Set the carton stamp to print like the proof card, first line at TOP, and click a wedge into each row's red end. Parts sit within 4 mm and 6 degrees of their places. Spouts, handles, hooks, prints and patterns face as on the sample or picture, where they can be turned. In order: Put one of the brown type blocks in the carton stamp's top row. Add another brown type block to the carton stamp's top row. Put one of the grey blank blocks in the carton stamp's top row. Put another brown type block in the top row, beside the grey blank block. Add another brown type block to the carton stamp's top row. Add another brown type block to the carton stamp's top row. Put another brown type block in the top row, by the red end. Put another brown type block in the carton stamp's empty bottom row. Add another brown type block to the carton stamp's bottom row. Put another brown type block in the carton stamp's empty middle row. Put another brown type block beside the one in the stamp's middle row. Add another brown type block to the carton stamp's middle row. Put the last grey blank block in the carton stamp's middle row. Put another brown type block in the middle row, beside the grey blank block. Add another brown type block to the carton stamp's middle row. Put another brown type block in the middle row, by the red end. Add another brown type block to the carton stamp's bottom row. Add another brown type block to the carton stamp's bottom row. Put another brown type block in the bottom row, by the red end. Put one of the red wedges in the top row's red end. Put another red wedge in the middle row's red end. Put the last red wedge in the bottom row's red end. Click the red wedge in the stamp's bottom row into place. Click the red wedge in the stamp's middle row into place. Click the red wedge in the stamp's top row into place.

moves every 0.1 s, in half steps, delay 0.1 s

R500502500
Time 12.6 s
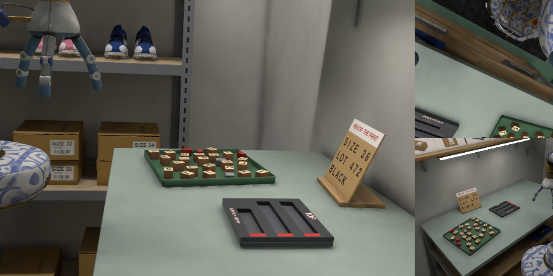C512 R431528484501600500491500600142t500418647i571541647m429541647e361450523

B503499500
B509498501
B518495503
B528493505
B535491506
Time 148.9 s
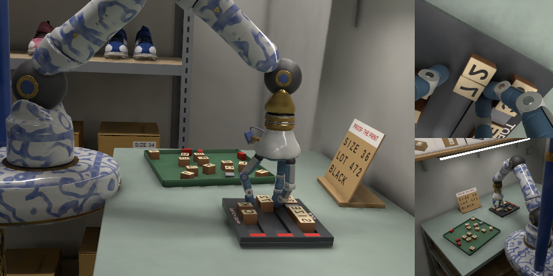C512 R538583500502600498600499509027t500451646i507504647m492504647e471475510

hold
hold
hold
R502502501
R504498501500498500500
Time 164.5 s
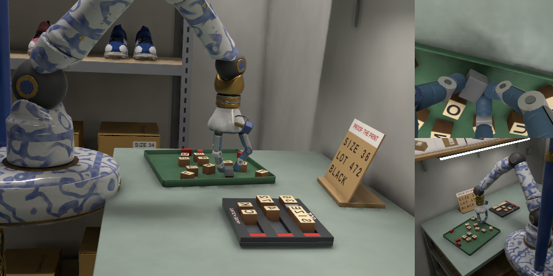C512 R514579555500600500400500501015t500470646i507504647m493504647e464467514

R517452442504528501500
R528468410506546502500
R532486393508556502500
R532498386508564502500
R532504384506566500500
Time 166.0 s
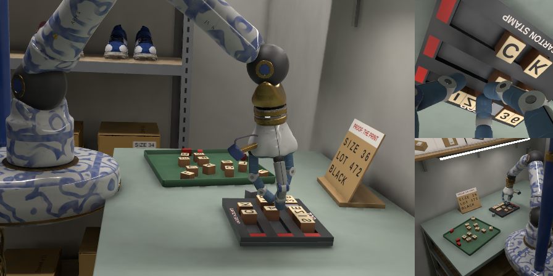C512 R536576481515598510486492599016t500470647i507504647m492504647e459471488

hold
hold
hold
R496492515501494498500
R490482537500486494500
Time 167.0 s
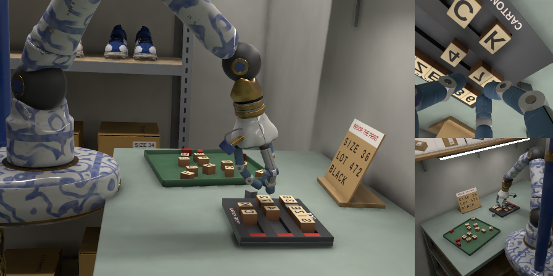C512 R530574503526596514461497592016t500470647i507504647m492504647e452464493

R475514597506468485500
R482520570505478489500
R489522543503488495500
R495514519
R498506506
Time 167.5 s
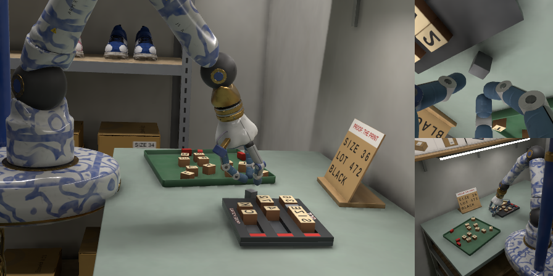C512 R525578523532592522442500582016t500470647i507504647m492504647e450463495

hold
hold
Rt500497500i504503500m496502500
hold
Rt500497500i504502500m496502500
hold
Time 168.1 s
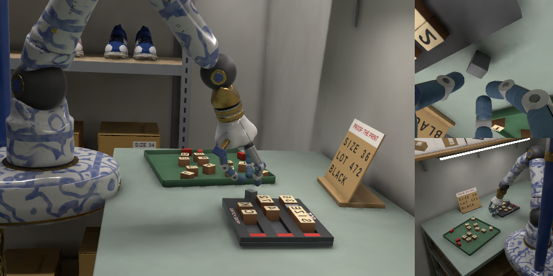C512 R525578523531592523442500582022t500467647i510506646m490506646e451463495

hold
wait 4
R501518498
R501534496
R501538496
R499536498
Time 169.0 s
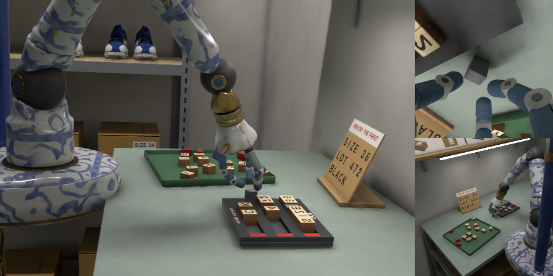C512 R526582523531592523442499582024t500466647i511507647m488507647e453465494

R498522499
hold
hold
hold
R502502501500498500500
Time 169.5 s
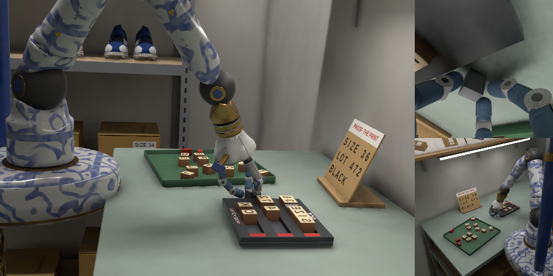C512 R525586522531592523442499582024t500466647i511507647m488507647e456467493

Rt500504500i495497500m505497500
R500502500
Rt500503500
hold
Rt500503499i497498499m503499499
Rm504498499
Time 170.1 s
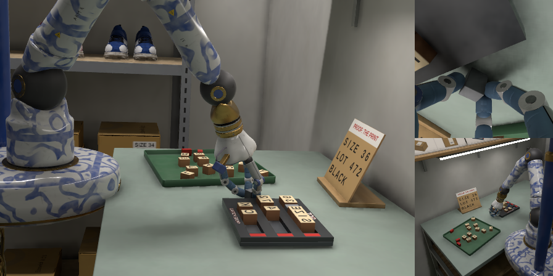C512 R525586522531592523442499581017t500469647i508505647m492505647e456467493

Rt500505498i496497498m504498498
Rt500506498m504497498
Rt500506497i496496497m504497497
Rt500507497
hold
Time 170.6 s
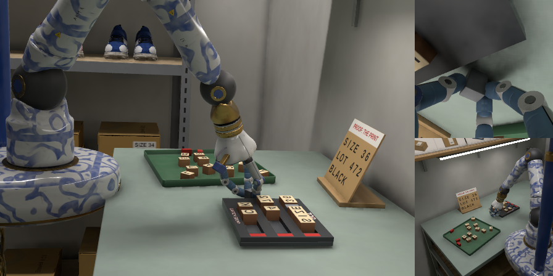C512 R525586522531592523442499581015t500470646i507504647m493504647e456467493

hold
R500482500
R500462500
R495458505
R493466511500502500500
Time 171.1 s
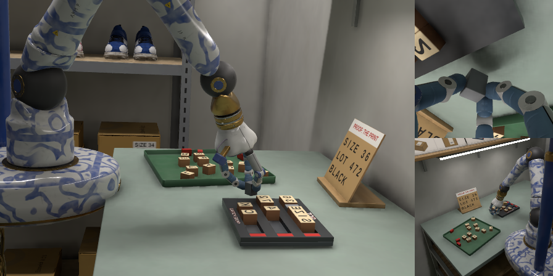C512 R525581523531592523442500581015t500471646i507505647m494505647e453465494

R493482511497510505500
R494496509493524511500
R497500510491544520500
R497500510489562532500
R499500510490572539500
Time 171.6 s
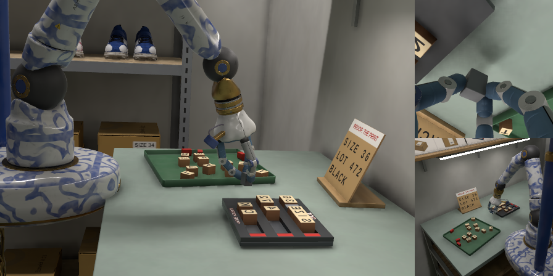C512 R523577525525596511464498593015t500471646i507505647m494505647e451460505

R500502508493578542500
R498504506501582544500
R498504506507580543500
R499506504514580541500
R499510504519580538500
